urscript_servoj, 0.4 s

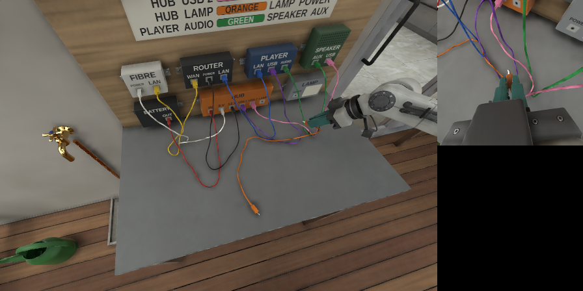R joints 84 76 -104 101 88 -48 -27, 831 -252 119, 42 36 -83, 65 -76 0, 11. Torso joints 495. Base. Head -14 57. Camera 510 178 603, 53 -13 -84, -24 -97 0
servoj([1.4641, 1.3181, -1.8175, 1.7600, 1.5312, -0.8431, -0.4732])
rq_move(226)
set_torso([0.495])
set_base([0.000, 0.000, 0.0000])
set_head([-0.2437, 0.9953])

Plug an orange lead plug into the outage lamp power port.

servoj([1.4134, 1.2699, -1.8123, 1.6951, 1.1771, -0.7886, 0.1027])
rq_move(255)
